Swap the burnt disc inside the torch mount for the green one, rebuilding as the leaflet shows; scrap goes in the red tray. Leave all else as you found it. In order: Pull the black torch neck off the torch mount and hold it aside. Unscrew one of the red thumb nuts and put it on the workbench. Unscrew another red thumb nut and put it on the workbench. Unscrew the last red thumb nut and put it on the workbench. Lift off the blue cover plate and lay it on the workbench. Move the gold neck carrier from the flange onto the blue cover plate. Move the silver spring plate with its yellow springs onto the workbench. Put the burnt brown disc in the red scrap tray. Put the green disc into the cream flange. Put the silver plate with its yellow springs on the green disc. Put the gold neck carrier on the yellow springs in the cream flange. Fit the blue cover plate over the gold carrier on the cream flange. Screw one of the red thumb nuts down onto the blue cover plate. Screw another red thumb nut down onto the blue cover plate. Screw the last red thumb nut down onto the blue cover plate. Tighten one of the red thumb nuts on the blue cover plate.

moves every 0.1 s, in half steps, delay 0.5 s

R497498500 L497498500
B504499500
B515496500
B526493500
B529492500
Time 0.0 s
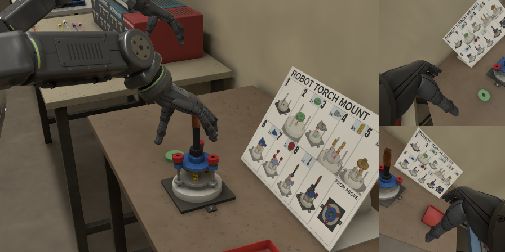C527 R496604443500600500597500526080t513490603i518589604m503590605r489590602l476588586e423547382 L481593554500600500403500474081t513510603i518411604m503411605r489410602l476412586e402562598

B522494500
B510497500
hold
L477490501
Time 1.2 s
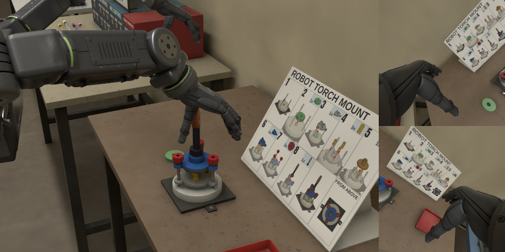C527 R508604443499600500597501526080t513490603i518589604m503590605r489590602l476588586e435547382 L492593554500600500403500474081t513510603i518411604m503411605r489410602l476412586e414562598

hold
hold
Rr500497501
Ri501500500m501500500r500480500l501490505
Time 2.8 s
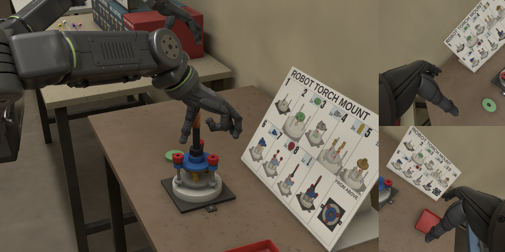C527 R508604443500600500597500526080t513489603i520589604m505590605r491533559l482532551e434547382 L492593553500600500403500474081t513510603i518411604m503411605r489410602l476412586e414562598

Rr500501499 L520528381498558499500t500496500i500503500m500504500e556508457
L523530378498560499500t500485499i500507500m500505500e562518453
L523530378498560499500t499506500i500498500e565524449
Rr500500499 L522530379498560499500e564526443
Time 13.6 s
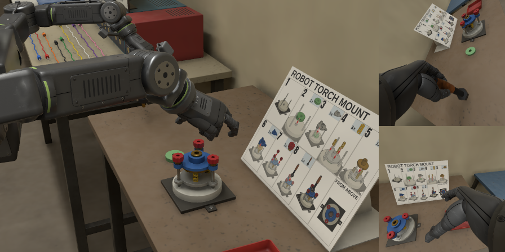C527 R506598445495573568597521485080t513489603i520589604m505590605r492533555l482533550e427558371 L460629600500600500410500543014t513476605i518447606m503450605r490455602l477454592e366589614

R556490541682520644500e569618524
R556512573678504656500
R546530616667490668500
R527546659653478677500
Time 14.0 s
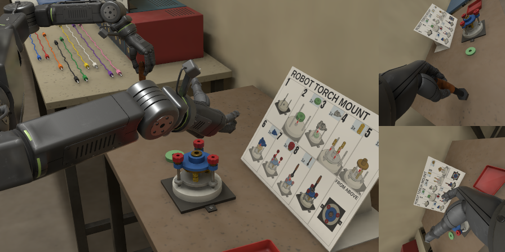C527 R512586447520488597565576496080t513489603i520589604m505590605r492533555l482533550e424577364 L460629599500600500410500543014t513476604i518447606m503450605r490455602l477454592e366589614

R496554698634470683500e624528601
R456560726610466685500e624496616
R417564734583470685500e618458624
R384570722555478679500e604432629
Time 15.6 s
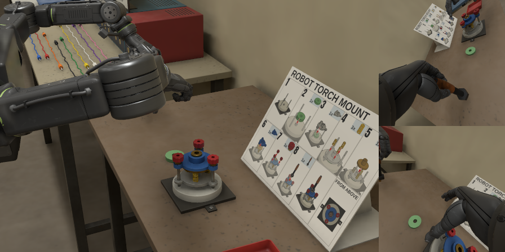C527 R485626525489596526583494555080t513489603i520589604m506590605r492533555l482533550e475568427 L460630600500600500410500543014t513476604i518447606m503450605r490455602l477454592e366589614

R519482440485554484500e464460538
R512484457489538487500e474474528
R506490475495522494500e485488517
hold
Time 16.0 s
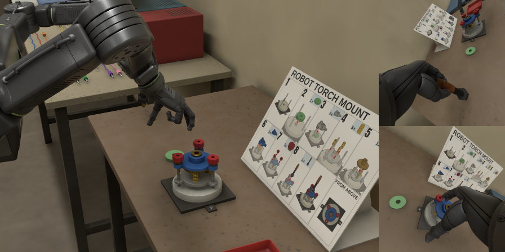C527 R485633512487599510599513505080t513489603i520589604m506590605r492533555l482533550e467549440 L460630600500600500410500543014t513476604i518447606m503450605r490455602l477454592e366589614

hold
hold
hold
hold
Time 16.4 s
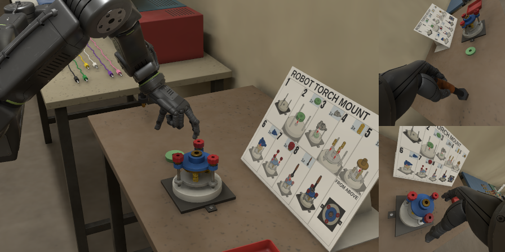C527 R490630499498600502593503464080t513489603i520589604m506590605r492533555l482533550e460541446 L460629600500600500410500543014t513476604i518447606m503450605r490455602l477454592e366589614

R497498498
R495498496
hold
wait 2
R500512497t500504501i500493501m500496500
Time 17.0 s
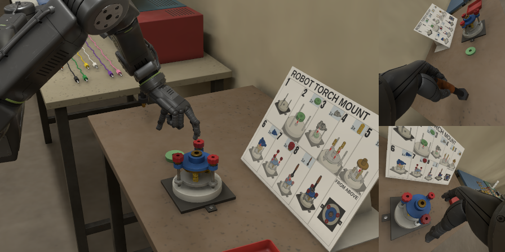C527 R491629497500600500591500458080t513489603i520589604m506590605r492533555l482533550e459540447 L460630600500600500410500543014t513476604i518447606m503450605r490455602l477454592e366589614

R500528497t500509501i500488501m500491500
R498546496498500499500t500511501i500486501m500488500e525532513
R498556496t500513500i500488500m500488500e535546510
R498558496t500512500i500489500m500488500
R501556496501500498500t500512500i500491500m500488500
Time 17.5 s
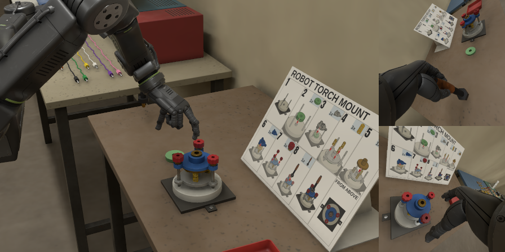C527 R490629497500600500591500458080t513489603i520589604m506590605r492533555l482533550e459540447 L460630600500600500410500543014t513476604i518447606m503450605r490455602l477454592e366589614

R500546497t500506500i500496500m500495500
R498538496t500504500i500497500m500495500e520534507
R497522498t500499500m500499500e516526502
R498510496t501515497i500491498m500492498r500501499l500500499
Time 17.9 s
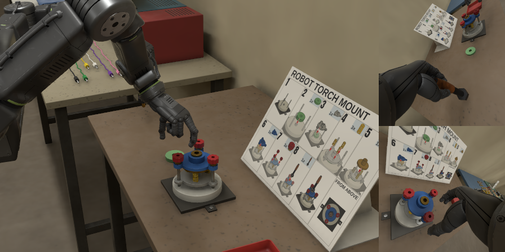C527 R490636497500600499591500458061t513502605i520573606m505577605r492533555l482533550e462544449 L460630600500600500410500543014t513476604i518447606m503450605r490455602l477454592e366589614

Rt500501500i500499500m500498500r500501500
Rt500512498i500495499m500493499
Rt499495501i500504501m500502501r500500501
Rl500500501
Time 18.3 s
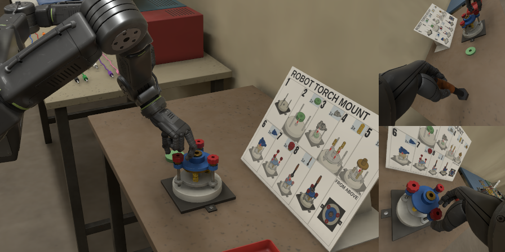C527 R490645497500600500591500458042t513512605i520565606m505567605r492533555l482533550e466551451 L460630600500600500410500543014t513476604i518447606m503450605r490455602l477454592e366589614

hold
R500498497
R500498497
R500498497
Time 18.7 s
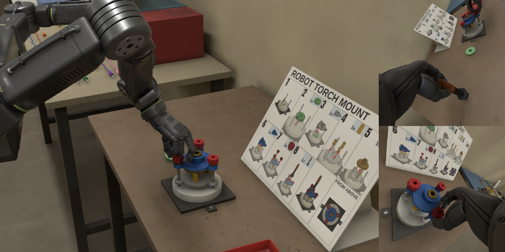C527 R490647497500600500591499458030t513518604i520561605m505562605r492534555l482533550e467553450 L460630600500600500410500543014t513476604i518447606m503450605r490455602l477454592e366589614

R500498497
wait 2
R498502499t500506500i500494500m500495500
R498506499
R498506499502500501500t500506500i500494500m500495500
Rt500505500i500494500m500495500
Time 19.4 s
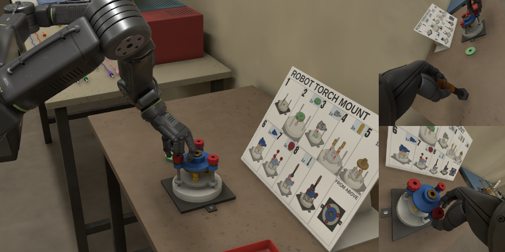C527 R491647497500600500591500458037t512514605i520564606m505564605r492534556l482533550e467553450 L460630600500600500410500543014t513476604i518447606m503450605r490455602l477454592e366589614

Rt500499500i500494500m500495500
Ri500493500m500495500
Rt501503499i500497499m500499499
Rt502516497i499494498m500496498r500500498l501500499
Rt503526492i498490496m499491496l501500498
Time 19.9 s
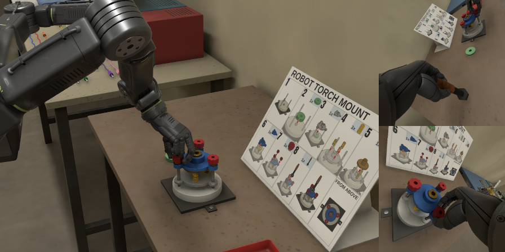C527 R491648497500600500591500458027t512519605i520558606m505559605r492534556l482533550e468553451 L460630600500600500410500543014t513476604i518447606m503450605r490455602l477454592e366589614

Rt503532488i498485494m499487494r500500497
Rt503530488l501500498
Ri497484494m500486494r500500498l501500498
Rr500500498
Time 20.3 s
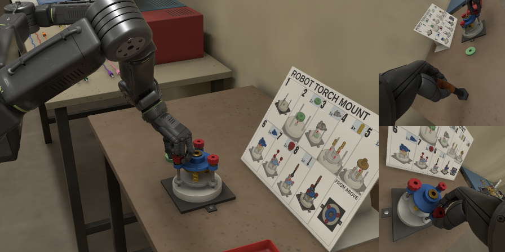C527 R491648497500600500591500458024t512518605i520554606m505555606r492534556l482533550e468553450 L460630600500600500410500543014t513476604i518447606m503450605r490455602l477454592e366589614

Rt504530488r500500498l500500498
hold
Rr500500498l500500498
hold
hold
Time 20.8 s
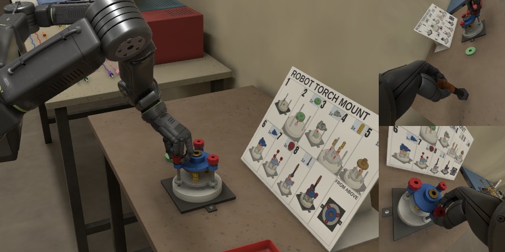C527 R491648497500600500591500458019t512522604i520553605m505554605r492534552l483533547e468553450 L460630600500600500410500543014t513476604i518447606m503450605r490455602l477454592e366589614

R494498498m499487495r500501498l500501499
R490498500500498500500
R486498502500484500500
R484500501500468500500e512512474
R486500499500458500500t503527489i497481493m500484493r500501499l500501499e518518456
R487500498500454500500e519522447
R490500497500452500500t500524490i497478492e516518445
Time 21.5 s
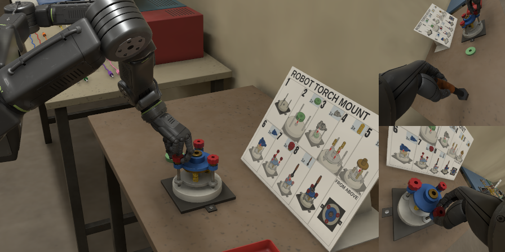C527 R490648497500600500591500458019t512522604i520553605m505555605r492534549l482533544e468553450 L460630600500600500410500543014t513476604i518447606m503450605r490455602l477454592e366589614

R490498500502450501500
R490500500502450501500t496524490r499501499
R488500499502450501500e512524439
R488498499502450501500t491524490m500486494e516542427
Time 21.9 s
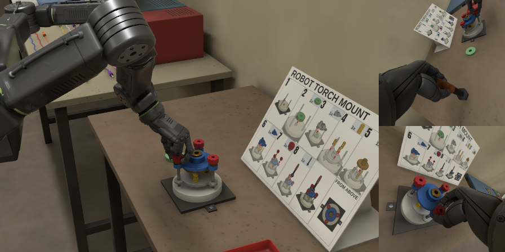C527 R490648497500600500597500474019t515525604i520557606m505557606r492535548l482534543e469554447 L460630599500600500410500543014t513476604i518447606m503450605r490455602l477454592e366589614

R488500499500450503500e516554420
R490500497500450500500t488523490i497476491e511552428
R489498495500448500500t487522490m500484492e502536437
R490498493502448501500t486522490m500485493e498534442
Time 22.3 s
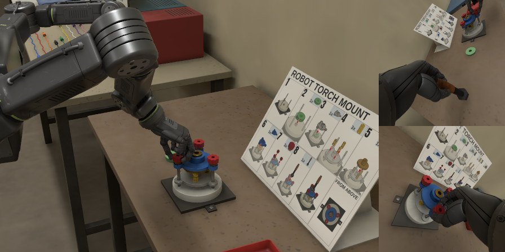C527 R490648496501600500600499503018t521525604i520558606m505555605r491536547l482535543e471556438 L460629599500600500410500543014t513476604i518447606m503450605r490455602l477454592e366589614

R490498493502448501500e495526442
R491498488502450501500t495523489i501480493m499483493
R492498487502450501500e492518454
R495498486500450500500e492518460
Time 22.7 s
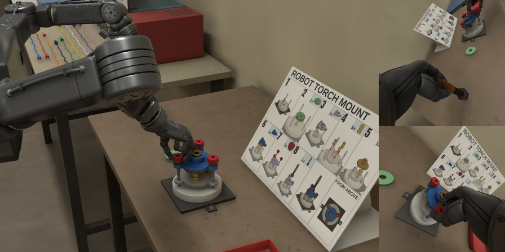C527 R490648497501600500595499531017t522527604i518558606m505556606r491536547l482535543e473564425 L460630600500600500410500543014t513476604i518447606m503450605r490455602l477454592e365589614

R498498489500452500500t492518492i497481493m501482492e493516465
R499498492500452500500t492518492i496481494m501483493e494516471
R499498492500452503500
R498498493500450503500e496510482
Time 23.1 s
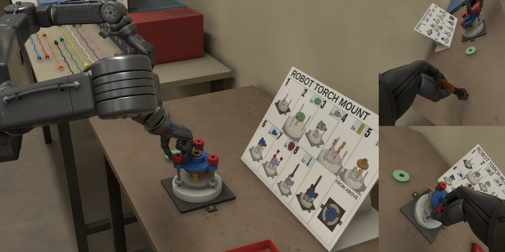C527 R489648497501600500582499558013t523531602i520556606m504558606r491536547l482535543e473568416 L460630600500600500409500542014t513476604i518447606m503450605r490455602l477454592e365589614

R498498493502450501500e497506488
R498498496500450500500e500516490
R499498494500454500500
R500498493502468501500
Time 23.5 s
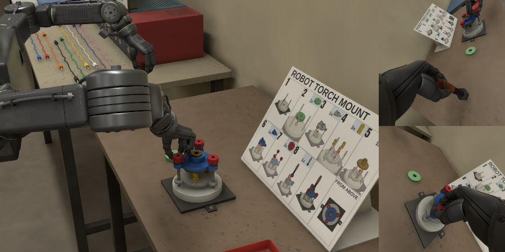C527 R490648497501600500565500576010t528534601i521556606m504556605r491536547l482535543e471571410 L460630600500600500410500543014t513476604i518447606m503450605r490455602l477454592e365589614

hold
hold
hold
hold
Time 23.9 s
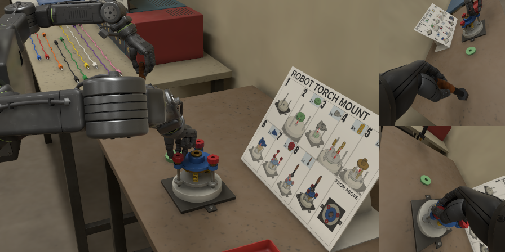C527 R490648497501600500539500592005t529537600i519555606m504555605r491536547l482535543e471573407 L460630600500600500410500543014t513476604i518447606m503450605r490455602l477454592e366589614

R500498493t489510496i499486495m500489495r500500501
Rt487497501i500497498m501498498l500500501
Rt485481504i500509499m501509500r500498504l501498505
Rt486476504i500513499m501513500r500498507l500499504 Lm501502499
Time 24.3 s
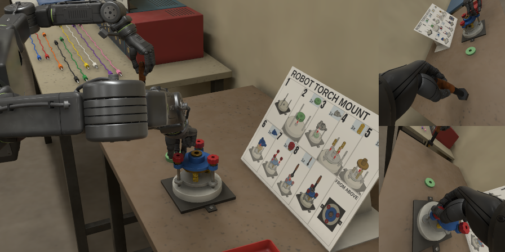C527 R490648497500600501527499596004t529537600i519554606m504554605r491536547l482535543e471574407 L460630600500600500410500543014t513476604i518447606m503450605r490455602l477454592e366590614

R502498494t485475503i500513500m501512500
Rt489485500i500507500m500506500l500500501
Rt496496500i500502500m500501500r500500502l500500501
Rt500502500i500499500l500500501
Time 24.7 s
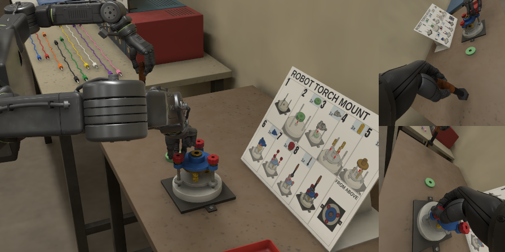C527 R490648497500600501527499596007t529535600i520554605m504555605r491536548l482535544e471574407 L460630600500600500410500543014t513476604i518447606m503450605r490455602l477454592e366590614

Rl500500501
Rl501500501
R500498497
hold
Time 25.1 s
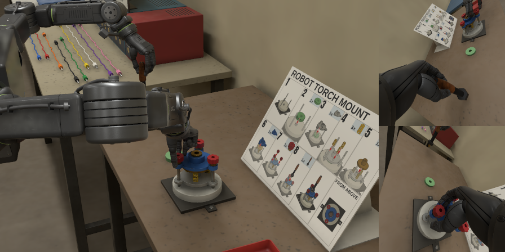C527 R491648496500600501526499596046t511509604i520568605m505568605r491534554l482534547e471574407 L460630599500600500410500543015t513476605i518447606m504450605r490455602l477454592e366590614

R498496499l500500501
R498492499500498500500
R498478499498490499500
R498466499500482500500l500499501
R498468499500474500500
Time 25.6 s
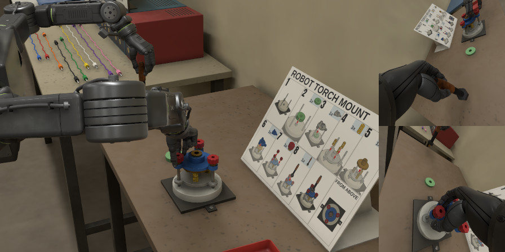C527 R490648497500600501526499596042t512512604i520566605m505567605r491534555l482534549e471574407 L460630600500600500410500543015t513476605i518447606m504450605r490455602l477454592e366590614

R498482496500474500500
R498494496500480500500
hold
hold
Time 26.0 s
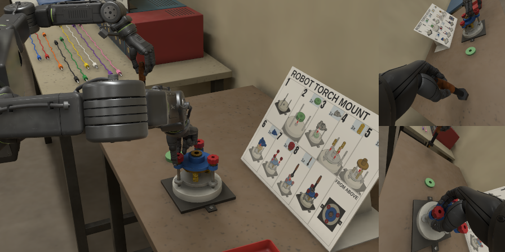C527 R491646497500600500525500597042t513512604i520566605m505567605r491534555l482533550e471573407 L460630600500600500410500543015t513476605i518447606m504450605r490455602l477454592e366590614

hold
hold
R498500499500528500500t500501500
R498500499500556500500t501509500i500496500m500496500r500500499l501500499
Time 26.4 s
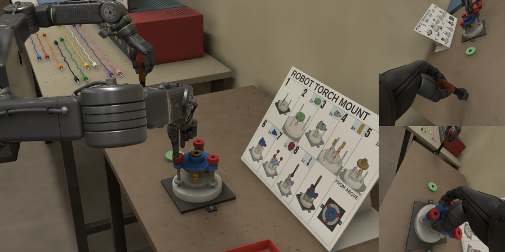C527 R491642497500600500510500599042t513512604i520566605m505567605r491534555l482533550e471575406 L460630600500600500410500543015t513476605i518447606m504450605r490455602l477454592e366590614

R497502498500582500500t500502500i500498500m500498500r501500500l501500500e498478509
R494502498500596500500t500507500i500496500m500497500l501500499
R498502499501610498500t500498500i500500501m500500501l500501500
R500502500502618497500t500498500i500501500l500501500
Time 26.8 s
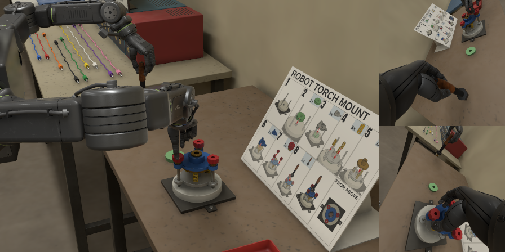C527 R491642497500600500509500600042t513512604i520566605m505567605r491534555l482533550e471575406 L460630600500600500410500543015t513476605i518447606m504450605r490455602l477454592e366590614

R502504501502624497500i500501500r499500500l500500501e526504579
R499508502501624498500e521472613
R497510500500618497500e510440632 Lm500501500
R497512498498610499500e494428640
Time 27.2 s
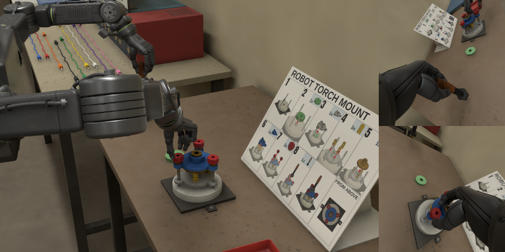C527 R490643497499600499556502583033t513518604i520563605m505564605r492534555l482533550e470571407 L460629600500600500410500543015t513476605i518447606m504450605r490455602l477454592e366589614

R498510496497600498500e482430633
R499510494498586499500e475444615
R499504494498556499500e480464575
hold
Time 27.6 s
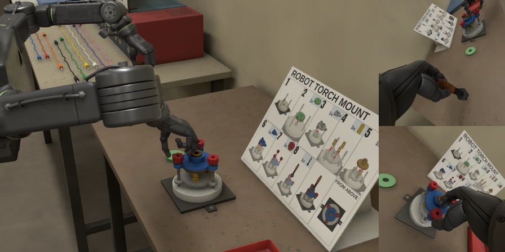C527 R490645497498600501597501523037t513515604i520564605m505564606r491534555l482533550e474572418 L460630600500600500410500543015t513476605i518447606m504450605r490455602l477454592e366589614

hold
hold
hold
R498502499t500503500i500497500m500496499
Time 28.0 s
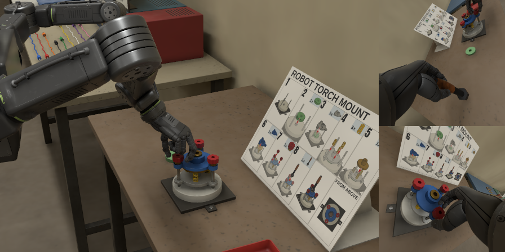C527 R490647497500600501594500465037t513515604i520564605m505564606r491534555l482533551e473560441 L460630600500600500410500543015t513476605i518447606m504450606r490455602l477454592e366589614

R498506499t500505500i500495500m500494499
R498506499i500495500m500494500
Rt500504500i500495500m500495500
Rt500503500i500495500m500495500
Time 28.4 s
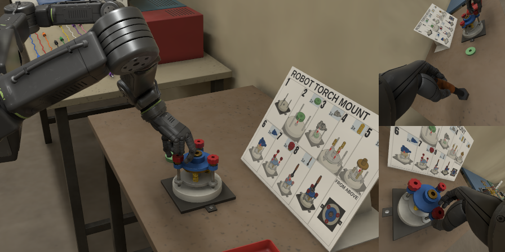C527 R490647497500600501591500459037t513515604i520564605m505564606r491534555l482533551e471558445 L460629599500600500410500543015t513476605i518447606m504450606r490455602l477454592e366589614

Rt500504500i500495500m500495500
Rt500499500i500495500m501500500
Rt500505499i500497499m500497499l500500499
Rt501518495i499492497m499491496r500500498l500500498
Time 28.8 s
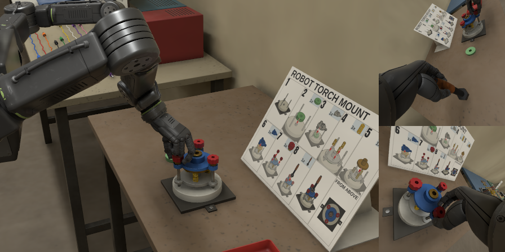C527 R490648497500600500591500459028t513519604i520560605m505559605r491534555l482533551e471559445 L460630600500600500410500543015t513476605i518447606m504450606r490455602l477454592e366589614

Rt502524492i498490496m499488495
Ri498490497r500500497l501500498
Ri498489497l501500498
Rm500488496r500500498
Rr500500498l500500498
hold
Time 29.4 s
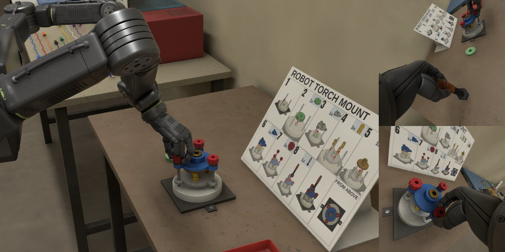C527 R491648497500600500591500459022t513520604i520555605m505556605r491534555l482533550e471559446 L460630600500600500410500543015t513476605i518447606m504450606r490455602l477454592e366589614

Rr500500498l500500498
hold
Rr500501498l500501498
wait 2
R496498499
R492498501500498500500r500501499l500501499
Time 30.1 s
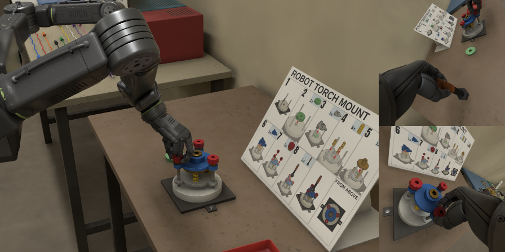C527 R490648497500600500591500459020t512522604i520554605m505555606r492533550l482533545e471559446 L460630600500600500410500543015t513476605i518447606m504450606r490455602l477454592e366589614

R486498502500484500500
R484498501500468500500t503524491i498487495m500486493r500501499
R483498500500458500500t503526490i498484494m499483492r500501499
R484498498500454500500t502527489i497480493m499481491e497490473
R486498499499452502500t500525489i497479492e498490469
R487498498500452503500t499524490i497477492e499492464
R488498496500452503500t497523490i498476491e503502455
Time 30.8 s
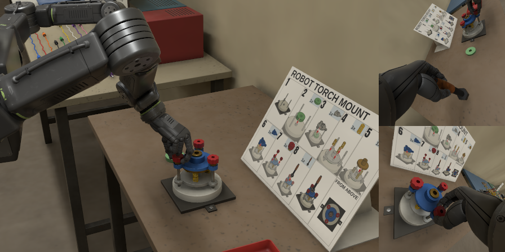C527 R490648497500600500593500464020t513524604i520556606m505557606r492535548l482535543e471559446 L460630599500600500410500543015t513476605i518447606m504450606r490455602l477454592e366589614

R488498496502450501500e509522440
R488498496502450501500t493522490i496476491e515540429
R491498496502450501500e515552422
R492498494502450501500t491520491e510548423
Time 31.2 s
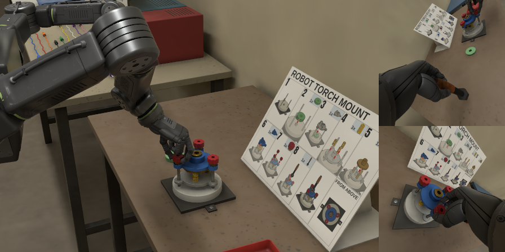C527 R489648497501600499600499491018t517527603i520559606m502557606r492536547l482535543e471557441 L460630600500600500410500543015t513476605i518447606m504450606r490455602l477454592e366590614

R490498493500450500500t490520491m503480490e502534437
R490498490500450500500e498532439
R492498491500450503500t487519491m504480490e496528445
R494498488500452503500t485518491m506480489e494526444
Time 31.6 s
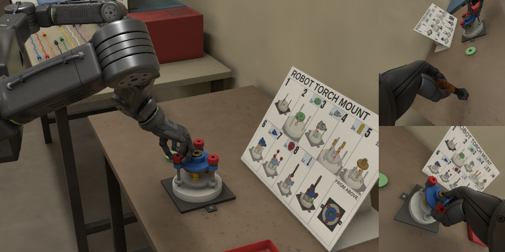C527 R489648497501600500598500519015t520529603i522558606m501556606r492536547l482535543e472559432 L460630600500600500410500543015t513476605i518447606m504450606r490455602l477454592e365590614

R494498488502452501500t484517491i497476491m506481490e493528448
R495498489500450500500
R497498490502450501500e492514464
R499498492502450501500e493514472
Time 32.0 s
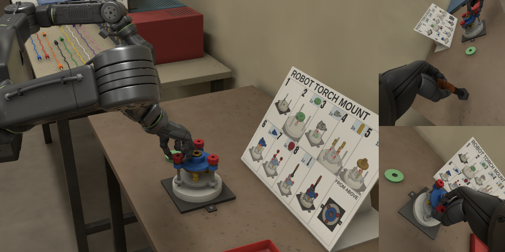C527 R489648497501600499588500547012t522531602i520558606m498555605r492536547l482535543e473566420 L460630600500600500409500543015t513476605i518447606m504450606r490455602l477454592e365590614

R502498491502452501500t486519490i495480492m504480490e493514475
R505498489500452500500t491520490i495484493m503477489e496512482
R510498490500454500500t495521491i496487494m500477490e498514489
R512498491500454500500t511525489i497489495m495480492e500514493
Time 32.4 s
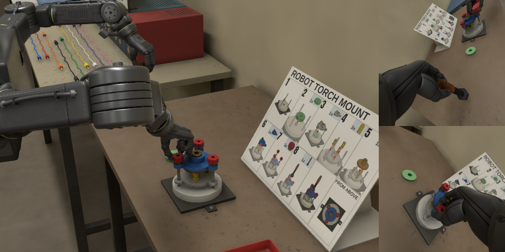C527 R489648496500600500571500570013t521530603i522557606m501556605r492536547l482535543e472570412 L460630600500600500410500543015t513476605i518447606m504450606r490455602l477454592e365589614

R515498493501456498500
R515498493501470498500t512528489i497489496m497477492
Rt507528488i497486495m497478492
R509498494
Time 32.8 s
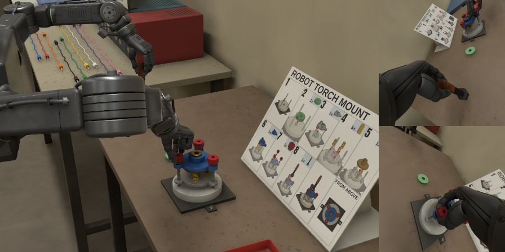C527 R488648497500600500547500588015t502527602i520549604m511559606r492536547l482535543e471573407 L459629600500600500410500543015t513476605i518447606m504450606r490455602l477454592e366589614

Rt501528487i497483493 Lt503486496m500502499
hold
Rt499522491i496488495m499484494
R508498496t499508498i498496499m500494499
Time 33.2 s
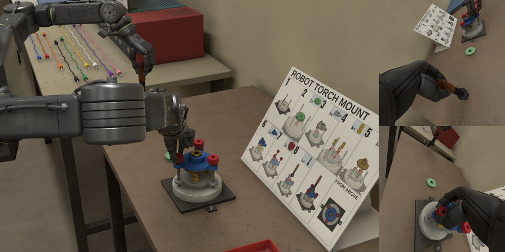C527 R489648497500600500526500597017t510526603i521552605m507559606r492536547l482535543e471575406 L460629599500600500410500543015t513476605i518447606m504450606r490455602l477454592e366589614

R508500499t500499500i499501500m500501500
R508500499500500500500t500499500i500501500m500501500
R507500498t500499500i499502500m500502500
Rt499499500i499501500m500503500
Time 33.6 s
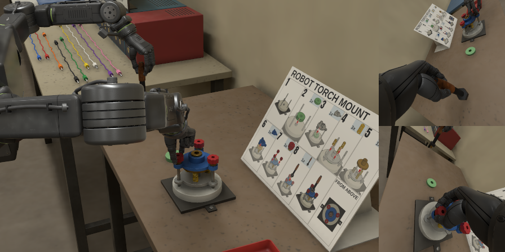C527 R489648497500600500524500597017t512526603i522551605m506559607r492536547l482535543e471575406 L460630600500600500410500543015t514476605i518447606m504451605r490455602l477454592e366589614

Rt499496499i499506499m500505499r500499501l500500501
Rt499490500i499512499m500509499r500498503
R498496496t499489500i498512499m500505499r500499505l501498504
R498494499t500494500i499506500r500499503l500499503
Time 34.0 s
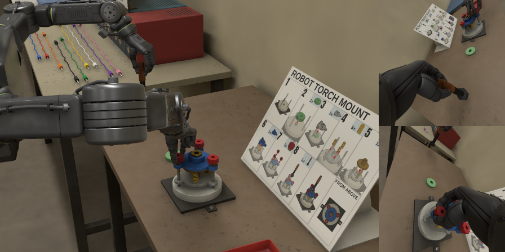C527 R490648497500600500524500597022t513523604i522554605m506560607r492536547l482535543e471575407 L460629600500600500410500543015t514476605i518447606m504451605r490455602l477454592e366589614

R500492500m500499499r500500502l500499504 Lt501485496m500501500
R500478500500492500500i500499501r500500502l500499503
R498466499500484500500
R497468498500476500500r500500502l501500501
